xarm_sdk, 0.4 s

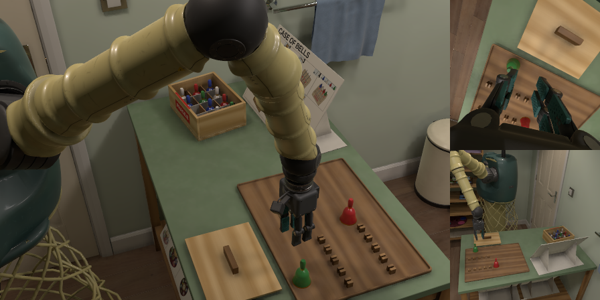R 519 -548 152, 0 1 -100, 25 97 1, 39. Base. Camera -190 -1130 1125, 51 59 -62, 74 -67 -4
arm.set_servo_cartesian([518.9, -548.1, 152.0, 179.7, 0.1, 165.3])
arm.set_gripper_position(297)
base.move(0.0, 0.0, 0.0)

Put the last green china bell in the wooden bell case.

arm.set_servo_cartesian([505.2, -589.0, 151.6, 180.2, 0.0, 165.3])
base.move(0.0, 0.1, 0.0)
